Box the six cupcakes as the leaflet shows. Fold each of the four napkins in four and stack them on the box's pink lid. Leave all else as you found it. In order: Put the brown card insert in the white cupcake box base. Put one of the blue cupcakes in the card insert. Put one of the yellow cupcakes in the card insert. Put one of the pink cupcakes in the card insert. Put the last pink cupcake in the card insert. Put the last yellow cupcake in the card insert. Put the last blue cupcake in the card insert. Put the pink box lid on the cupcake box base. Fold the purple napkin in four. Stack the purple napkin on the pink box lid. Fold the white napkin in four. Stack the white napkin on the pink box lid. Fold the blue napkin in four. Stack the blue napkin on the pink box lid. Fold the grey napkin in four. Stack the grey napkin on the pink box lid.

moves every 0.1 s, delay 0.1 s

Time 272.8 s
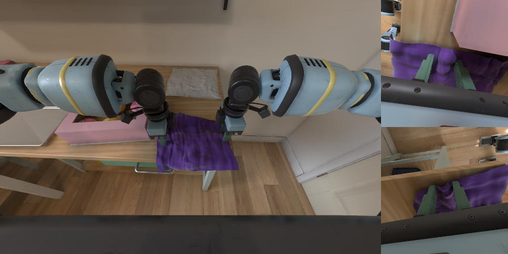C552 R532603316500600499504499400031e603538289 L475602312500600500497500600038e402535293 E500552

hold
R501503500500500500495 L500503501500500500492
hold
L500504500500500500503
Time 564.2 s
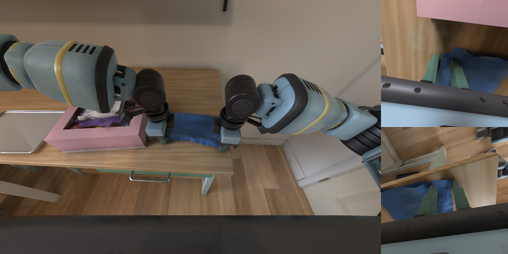C552 R527602306500600500489500401031e602557288 L475602312500600501506499600023e407519291 E500552

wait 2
R500503500499500500494 L500503500500500500497
hold
R500502500 L500502500
hold
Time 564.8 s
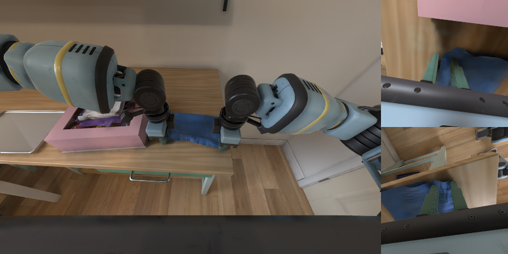C552 R527602306501600500489500401025e602557288 L475602312500600501506499600023e407519291 E500552

R500503500500500500497
L500503500499500500497
R500502499
L499502499
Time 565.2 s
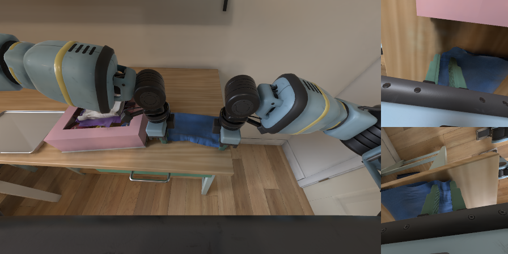C552 R527602306501600501489501401022e602557288 L475602312500600501506499600017e407519291 E500552

hold
R500503500 L500503499
hold
R500502500
hold
hold
R500503500
hold
hold
hold
R500502500
hold
hold
R500503500
hold
hold
hold
R500502500
hold
hold
R500503500
hold
hold
hold
hold
R500502500
hold
hold
R500503500
hold
hold
hold
hold
R500502500
hold
R500503500
hold
hold
hold
R500502500
hold
R500503500
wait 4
R500502500499500500496 L500502499499500500495
